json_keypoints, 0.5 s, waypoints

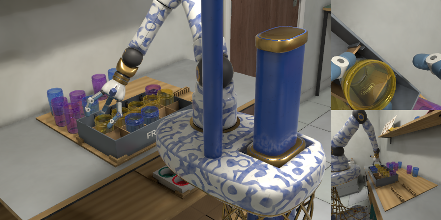R 459 168 130, 15 59 -79, 94 16 29, 83, tips 0 -51 147, 40 23 146, -45 26 147. Base. Camera -713 924 803, 66 -61 -43, -70 -72 -5
{"arm": {"points": [441.3, 97.7, 225.4, 410.6, 160.4, 115.0, 508.2, 176.4, 145.4], "thumb": [0.0, -51.0, 146.9], "index": [40.4, 23.4, 146.4], "middle": [-44.5, 26.0, 146.8]}, "base": [0.0, 0.0, 0.000]}

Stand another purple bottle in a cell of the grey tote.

{"arm": {"points": [456.5, 118.2, 263.6, 424.0, 158.1, 145.5, 513.7, 177.5, 164.5], "thumb": [0.0, -44.6, 146.4], "index": [36.0, 20.4, 145.8], "middle": [-37.2, 21.3, 146.3]}, "base": [0.0, 0.1, 0.000]}
